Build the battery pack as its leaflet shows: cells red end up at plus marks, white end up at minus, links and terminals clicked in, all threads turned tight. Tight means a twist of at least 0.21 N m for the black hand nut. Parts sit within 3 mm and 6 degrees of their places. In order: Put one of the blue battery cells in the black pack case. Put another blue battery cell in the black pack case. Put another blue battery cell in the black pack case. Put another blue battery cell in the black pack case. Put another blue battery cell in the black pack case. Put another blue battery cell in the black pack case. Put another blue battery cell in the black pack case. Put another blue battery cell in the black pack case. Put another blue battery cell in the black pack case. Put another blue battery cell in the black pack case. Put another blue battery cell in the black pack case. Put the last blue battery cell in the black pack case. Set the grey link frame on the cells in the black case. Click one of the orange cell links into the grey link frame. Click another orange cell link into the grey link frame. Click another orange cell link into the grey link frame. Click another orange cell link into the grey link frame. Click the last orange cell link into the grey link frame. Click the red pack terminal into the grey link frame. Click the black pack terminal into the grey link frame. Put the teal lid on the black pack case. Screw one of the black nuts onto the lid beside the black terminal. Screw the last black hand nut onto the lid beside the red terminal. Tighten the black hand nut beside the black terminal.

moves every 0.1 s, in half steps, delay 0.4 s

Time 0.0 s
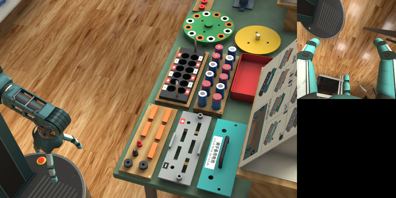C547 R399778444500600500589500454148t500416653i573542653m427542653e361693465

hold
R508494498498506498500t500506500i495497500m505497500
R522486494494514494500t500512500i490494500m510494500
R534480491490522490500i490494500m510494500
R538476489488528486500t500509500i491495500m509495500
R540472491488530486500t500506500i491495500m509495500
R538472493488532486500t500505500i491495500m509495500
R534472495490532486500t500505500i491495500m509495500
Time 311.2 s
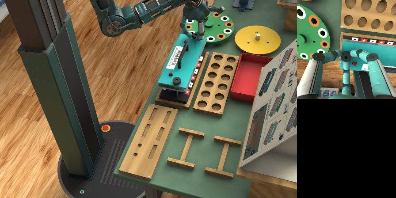C547 R527746560500600499447499415028t500477652i518511652m481511652e455702530

R502500501501422502500
R500500500499474502500t500503501m503498501
R500500500499548502500t500501500i499500500m501500500
R498500499500596500500t500506497i493496496m508496496
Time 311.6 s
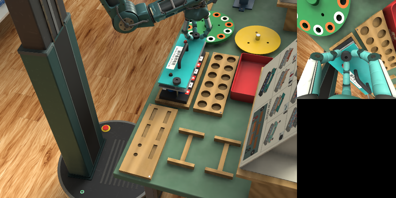C547 R527747560501600500525500403031t500476652i520511652m479512652e467698531

R498500499500610500500t500510495i487492493m513492493
R498500499501612498500t500514494i482490490m518490490
R500498500501612498500t500515493i482489489m518490489
R499498502501600498500t500507497i491495496m509495496
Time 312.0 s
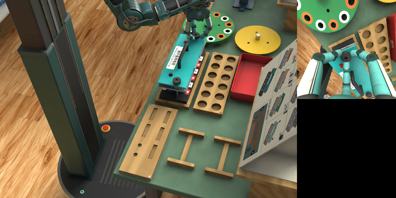C547 R527747560500600500514500401027t500477653i518511653m481511653e467698531

R501498502501580498500t500499500i501500500m499500500
R502496501501526498500i502501500m498501500
R502498501499454498500t500498500i502501500m498501500
R502500501498406499500t500498500i502501500m498501500
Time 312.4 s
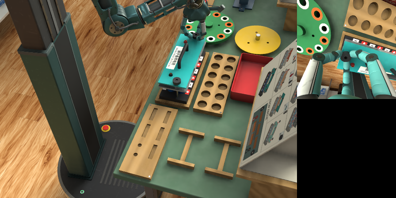C547 R527747560499600500438499422023t500479652i516509651m483510651e455702530

R502500501500390500500t500498500m498501500
R502500501502388501500i501501500
R501500498502390501500i502501500m498501500
R501498498500402500500t500504501i497498501m503498501
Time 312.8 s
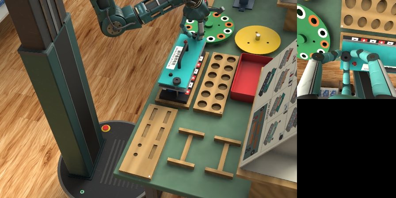C547 R527747560500600499439499421028t500477652i519511652m481511652e453702530

R500498500499422502500m503498501
R499500502499474502500
R500502500499548502500t500502499i498499499m502499499
R501502498500596500500t500508496i491495494m510494494
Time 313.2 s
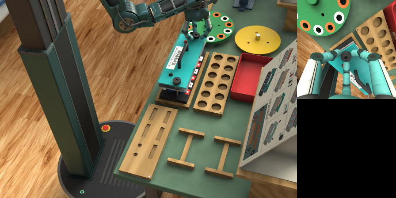C547 R527747560501600500517500401032t500475652i520512652m479512652e464699531

R499500498500610500500t500513493i484491490m516491490
R498498499500612500500t500516492i480489488m520489488
R498498499501612498500
R498496501499600498500t500508497i490494495m510494495
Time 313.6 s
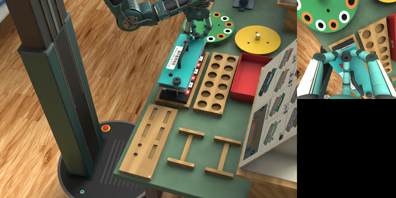C547 R527747560500600499514500401026t500478653i518510653m481511653e467698531

R499496502499580498500t500499500i501500500m500500501
R499496502501528498500t500499500i501501500m499501500
R500498500501454498500t500498500i502501500m499501500
R500500500500406500500t500498500i501501500m498501499
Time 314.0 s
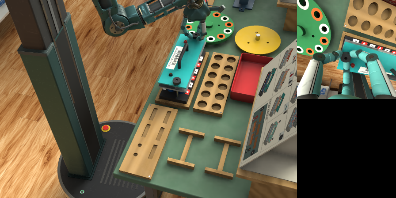C547 R527747560499600500438499422023t500479652i516509651m483510651e455702530

R502500501500390500500t500498500i502501500m498501500
R502500499500388500500t500498500m498501500
R502498499502388501500t500499500
R500498500502402501500t500504501i497498501m503498501
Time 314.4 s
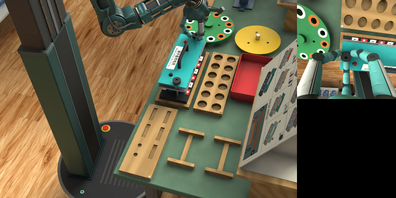C547 R527747560500600499439499421028t500476652i519511652m481511652e453702530

R500498500499422502500m503498501
R500500500499450502500t500505500
R500500500499478502500t500503498i496498498m503498498
R500500500t500509495i488493493m511493493
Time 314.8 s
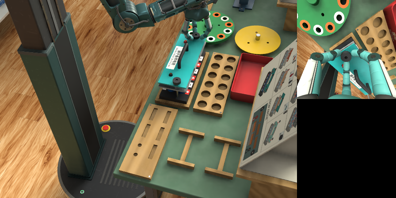C547 R527747560501600500517500401032t500475652i520512652m480512652e464699531

R500500500500500500500t500514493i481489489m518490490
Rt500511495i486492492m513492493
hold
R500498500500526500500t500512495i486492492m513492493
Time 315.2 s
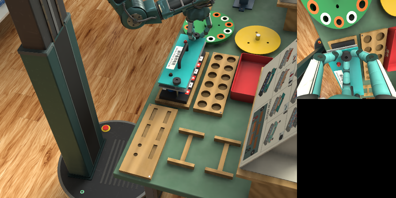C547 R527747560500600500546500411026t500478653i518510653m482510652e471697532

R500498500500570500500i485491492m514492493
R500498500500600500500
R500498500501610498500t500513494i484491491m516491491
R500498500499610498500t500515493i482489489m518490490
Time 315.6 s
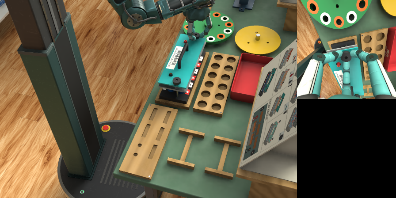C547 R527747560500600500544500410023t500479652i517510652m483510651e471697532

R500498500498610499500t500516493i481489489m519489489
R500498500501600498500t500508497i490494495m510494495
R502498501501578498500t500499500i500500501m500500501
R502498501501526498500i501501500m499501500
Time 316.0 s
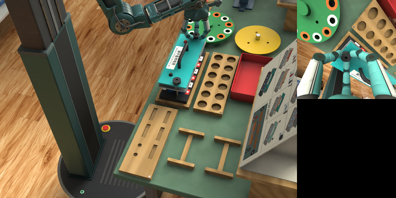C547 R527747560499600499463499407023t500479652i516509652m483510651e457701530

R500500500500454500500t500498500i501501500m499501500
R500502500500404500500t500498500i501501499m499501499
R502502501500388500500t500498499i502501499m498501499
R500500500499388502500t500498499
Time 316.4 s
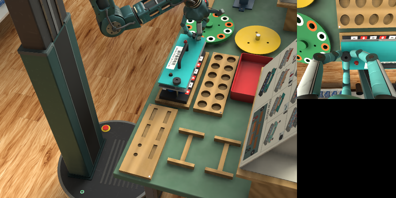C547 R527747560500600500421499439025t500478652i518510653m482510652e452702530

R500498500501388502500t500499500m499501500
R500498500501400502500t500503501i497499501m498501501
R500500500501422502500t500503501i498499501
R498500499499476502500t500504501i497498501
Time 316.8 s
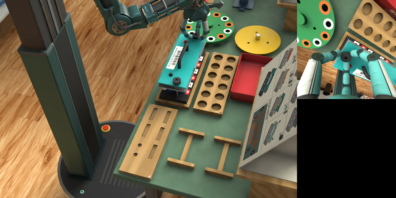C547 R527747560501600499476499403030t500476652i519511652m480512652e457701530

R498500499499548502500t500502499i499499499m502499499
R498500499500594500500t500507497i492496496m509495497
R498500499500610500500t500513493i485491491m517490492
R496500499500612500500t500516492i480488488m520489489
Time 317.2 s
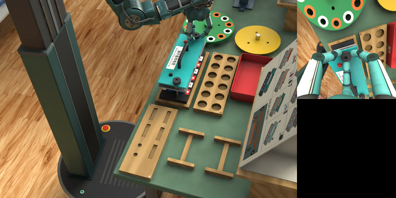C547 R527747560500600500537500407030t500477653i518510653m478512652e469697532

R498500499501612498500m518490490
R498498501501602498500t500507497i490494495m509495496
R499498502501580498500t500499500i501500500m499500500
R499498502501526498500t500499500i502501500m499501500
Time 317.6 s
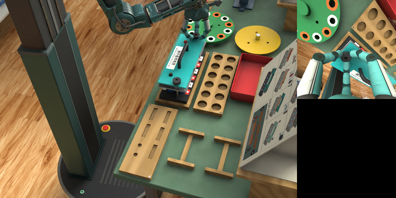C547 R527747560499600499474499404024t500479651i517510651m482510651e461700531

R500500500500454500500t500498500i502501500m498501500
R500500500500406500500t500498500i502501500m498501500
R502500501500392500500
R500500500500388500500
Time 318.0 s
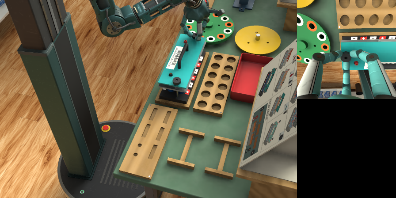C547 R527747560499600500421499439025t500478652i517510652m482511651e452702530

R502498501502388501500t500499500i502501500
R502498501502402501500t500503501i497498501m502499501
R502500499499422502500i497498501
R500500500499474502500
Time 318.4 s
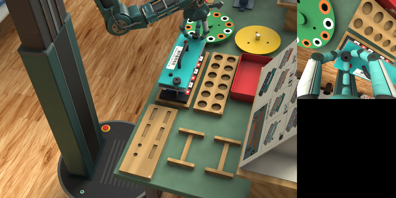C547 R527747560500600499476499403030t500476652i520511652m480512651e457701530

R500500500500548500500t500499500i497498500m503498501
R499500498500596500500t500504498i496497498m504498498
R499500498500610500500t500510495i489494494m511494494
R498500499500612500500t500517493i482489489m517490490
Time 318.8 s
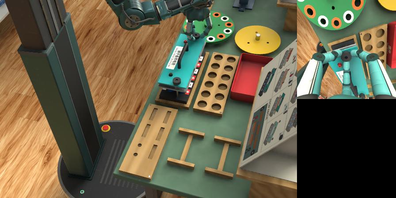C547 R527747560500600500540500408027t500478653i518510653m480511652e469697532

R499500502500612500500t500518492i479488487m519489489
R499498502501600498500t500509497i489494495m509494496
R499498502499578498500t500499500i501500500m499500500
R499498502499526498500t500498500i502501500m499501500
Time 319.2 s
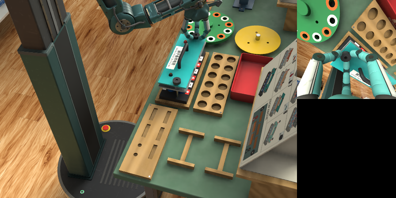C547 R527747560499600500473499404024t500478652i517510652m483510651e461700530

R500500500501454498500t500497500i502501500m498501500
R502500501500406500500t500497500i502501500m498501500
R502500501500392500500t500497500i502501500m497502500
R502500501500390500500
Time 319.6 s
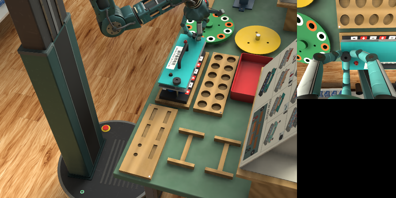C547 R527747560499600500421499438025t500478652i518510652m482510652e452702530

R502500499500388500500t500499500i503502500
R501498498502400501500t500505500i496498500m503498501
R500498500501422502500t500505500m503498501
R500500500499450502500t500505500
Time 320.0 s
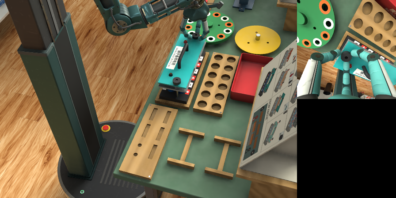C547 R527747560500600499486499401032t500474652i520512652m479512652e460700530

R500500500499478502500t500501500i499499500m501500500
Rt500506497i492495496m508495496
Rt500513494i484491491m516491491
Rt500517492i478488487m521488488
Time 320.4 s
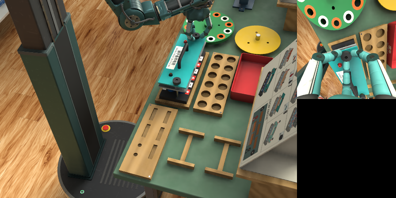C547 R527747560500600500541500409027t500478653i518511653m481511653e469698532

hold
R500498500500508500500m519489489
R500498500498546499500i481489488
R500498500498588499500
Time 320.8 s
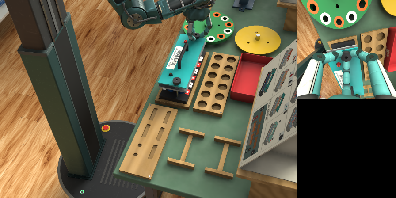C547 R527747560500600500546500411023t500479652i517510652m483510652e471697532

R500498500501606498500m518489489
R500498500501610498500
R500498500501612498500
R500498500501608498500t500512495i486491492m514492493
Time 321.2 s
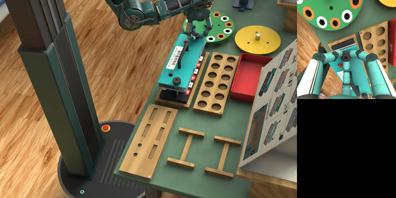C547 R527747560499600499524499403023t500479652i516509652m483510651e469698532

R502498501499588498500t500504499i495497498m505497498
R502498501501556498500t500499500i501500500m499500500
R502498501500490500500t500499500i501501500
R500500500499426502500t500498499i501501499m499500499
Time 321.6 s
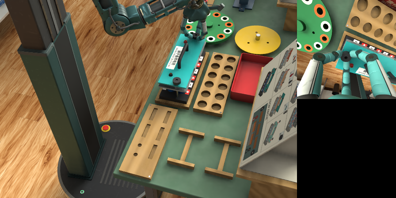C547 R527747560499600500445500417023t500479652i516509652m483510651e456701530

R500502500500394500500t500498499i501501499m499501499
R502500501500388500500t500497500i502501500m498501500
R500500500500388500500i502501500m498501500
R500500500501392502500t500501501i499500501m498501501
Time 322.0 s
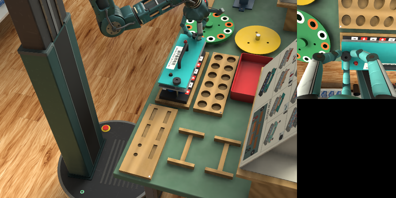C547 R527747560500600500431500427027t500478652i518511652m481511652e452702530

R500500500501410502500t500504501i497498501
R500498500499442502500
R498500499499510502500i497498500
R498500499499576502500t500506497i493496496m507496497
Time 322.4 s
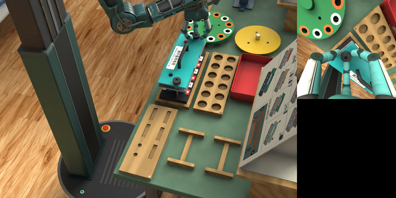C547 R527747560501600499507499400031t500475652i520511652m480512652e462700531

R498500499500606500500t500510495i488493493m513492494
R496500499500612500500t500514493i482490489m518489491
R496500499500614500500t500514493i480489488m518490490
R498500499501610498500t500511495i484491491m514492493
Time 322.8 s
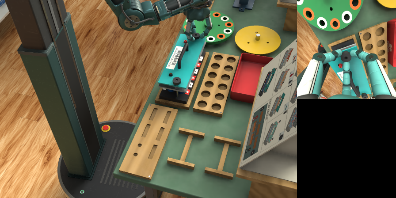C547 R527747560500600500524500403028t500477653i517510653m479512652e468698532

R498498501501590498500t500504499i495497498m504498498
R498498501501558498500t500499500i501501500m499500500
R498498501501492498500t500498500i502501500m498501500
R498500499500426500500t500498500i502501500m498501500
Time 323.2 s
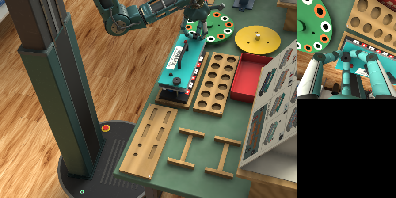C547 R527747560499600499445499416023t500480651i516509652m482510651e456701530

R500500500500396500500t500498500i502501500m497501500
R502500501500390500500m499501500
R502500499500388500500
R502498501500392500500t500502500i498499500m500500501
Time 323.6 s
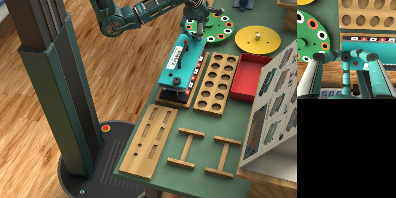C547 R527747560500600500432500427028t500477652i519511652m481511651e452702530

R502498501502412501500t500504500i496498500m502499501
R502500501501442502500
R501500498499510502500t500502500m503498500
R501500498498576499500t500499500i501500500m504498500
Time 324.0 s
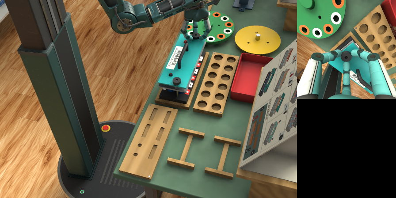C547 R527747560500600499507499400031t500476652i520512652m479512651e462700531

R499500498500608500500t500504498i495497498m505497498
R498500499500612500500t500512495i487492493m512493494
R500500500500612500500t500519492i479488488m517490490
R500500500501608498500t500514494i483490491m514492493
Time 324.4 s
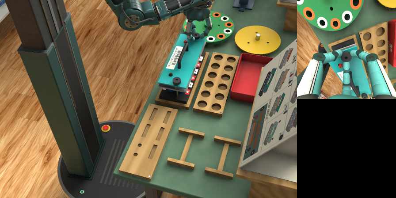C547 R527747560500600500525500403027t500478653i518510653m481511652e468698532

R499498502499588498500t500504498i495497498m504497498
R499498502499556498500t500498500i502501500m499501500
R500500500501490498500t500497500i502501500m498501500
R500500500500426500500t500497500i502501500m498501500
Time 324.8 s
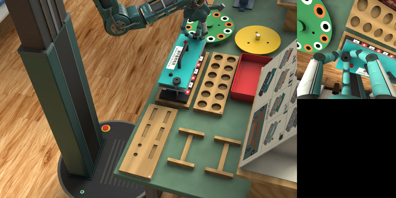C547 R527747560499600500445499417023t500479652i517510652m483510651e456701530

R502500501500394500500t500497500i502501500m498501500
R502500501500388500500t500497500i503502500m497502500
R500500500500388500500t500499500m498501500
R500500500501392502500t500503500i497498500m501499501
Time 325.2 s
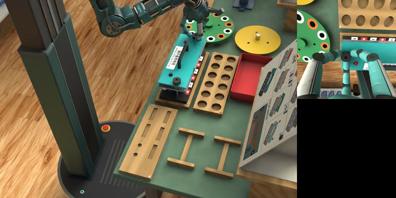C547 R527747560500600500431500427028t500476652i519511652m481511652e452702530

R500498500501410502500t500505500m503498501
R500498500501434502500t500505500
R500500500499464502500t500505500i497498500m504498500
Rt500503499i495497498m505497498
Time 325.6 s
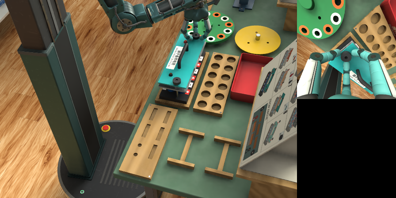C547 R527747560501600499507499400034t500474652i521512652m479512652e462700531

Rt500508496i488493494m511494494
Rt500511494i485491491m515492491
Rm513492493
Rm513492493
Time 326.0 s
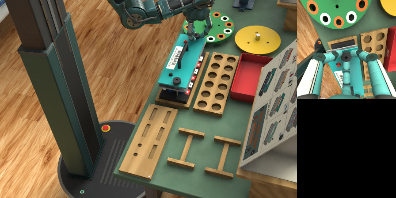C547 R527747560500600500546500411026t500478653i518510653m481511653e470697532

R500498500500524500500t500511495i485491492m514492493
R500498500500570500500t500512495
R500498500501602498500m515492492
R500498500501610498500t500513494i484490491m516491491
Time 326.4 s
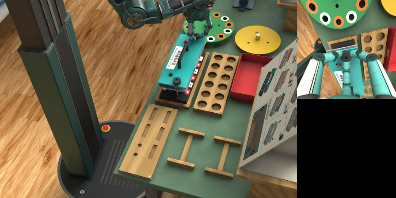C547 R527747560500600500546500411023t500479652i517510652m483510652e471697532

R499498502501610498500t500515493i482489489m518489489
R500498500500610500500t500516492i480488488m519489488
R500498500501600498500t500508497i490494495m510494495
R501498502501578498500t500499500i500500501m500500501
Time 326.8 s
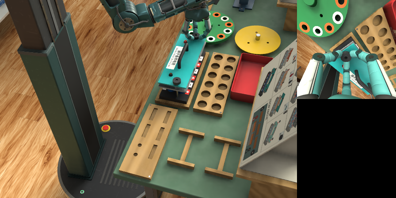C547 R527747560500600500493500400023t500479652i516509652m483510652e464699531

R502498501501524498500i501501500m499501500
R502500501500454500500t500498500i501501500m499501500
R500500500498406501500t500498500i501501499m499501499
R502500501500390500500t500497500i502501500m498501500
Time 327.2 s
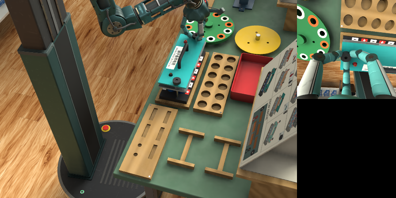C547 R527747560500600500426500433023t500479652i516509652m483510652e453702530

R500502500502388501500i502501500m498501500
R500500500501388502500
R500498500499400502500t500504500i496498500
R500500500499422502500
